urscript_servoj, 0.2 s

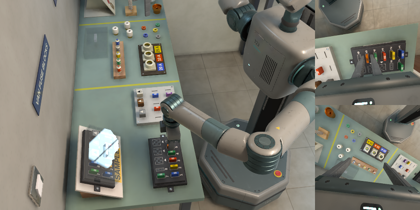R joints -3 116 18 103 119 -98 19, 437 -540 300, 0 0 -100, 0 100 0, 128. L joints 98 24 -101 98 -84 81 -127, 602 71 48, 0 0 -100, 35 94 0, 22. Torso joints 641. Camera 968 679 1174, -29 -57 -77, -89 46 -1
servoj([-0.0438, 2.0229, 0.3101, 1.7897, 2.0724, -1.7021, 0.3338]) # right
rq_move(0) # right
servoj([1.7079, 0.4171, -1.7609, 1.7186, -1.4697, 1.4163, -2.2182]) # left
rq_move(212) # left
set_torso([0.641])

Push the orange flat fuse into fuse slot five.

servoj([1.7108, 0.4152, -1.7593, 1.7162, -1.4653, 1.4204, -2.2189]) # left
